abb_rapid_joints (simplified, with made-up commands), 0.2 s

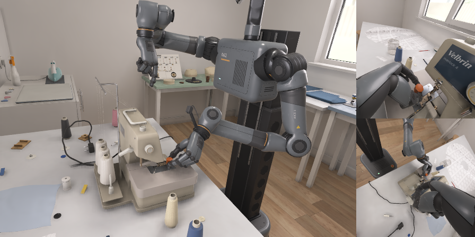R joints 84 52 -53 108 98 -101 -30, 520 -89 1123, 22 -52 -83, -16 82 -55, 0, tips 35 77 95, 30 110 121, 6 40 65, -13 38 60. L joints -8 22 -36 122 -32 -75 133, 510 172 863, 68 -34 -65, -32 -93 16, 7, tips 17 -30 123, 25 -61 124, 6 -45 64, -14 -43 56. Torso joints 643. Base. Camera 849 767 1312, -47 -79 -38, -87 49 6
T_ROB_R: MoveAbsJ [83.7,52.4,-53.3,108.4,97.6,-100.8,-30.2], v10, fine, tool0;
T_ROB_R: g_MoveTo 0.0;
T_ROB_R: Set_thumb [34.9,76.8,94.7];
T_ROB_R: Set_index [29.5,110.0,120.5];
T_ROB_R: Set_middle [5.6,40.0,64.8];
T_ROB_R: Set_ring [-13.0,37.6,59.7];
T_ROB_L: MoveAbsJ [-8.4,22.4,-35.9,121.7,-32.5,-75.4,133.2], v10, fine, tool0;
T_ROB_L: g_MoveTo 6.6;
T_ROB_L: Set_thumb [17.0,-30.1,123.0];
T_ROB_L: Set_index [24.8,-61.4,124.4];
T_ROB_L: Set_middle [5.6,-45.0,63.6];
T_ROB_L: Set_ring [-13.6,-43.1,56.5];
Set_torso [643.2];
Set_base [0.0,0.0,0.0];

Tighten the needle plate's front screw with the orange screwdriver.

T_ROB_R: MoveAbsJ [83.7,52.4,-53.3,108.3,97.5,-100.7,-30.3], v10, fine, tool0;
T_ROB_R: Set_thumb [34.9,76.7,94.3];
T_ROB_R: Set_index [29.4,109.6,120.6];
T_ROB_R: Set_middle [5.6,40.0,64.7];
T_ROB_R: Set_ring [-12.8,37.7,59.6];
T_ROB_L: MoveAbsJ [-6.1,16.9,-37.8,117.4,-39.4,-83.0,138.8], v150, fine, tool0;
T_ROB_L: g_MoveTo 0.0;
T_ROB_L: Set_thumb [20.2,-44.2,119.1];
T_ROB_L: Set_index [23.8,-48.3,119.7];
T_ROB_L: Set_ring [-13.5,-43.2,56.5];
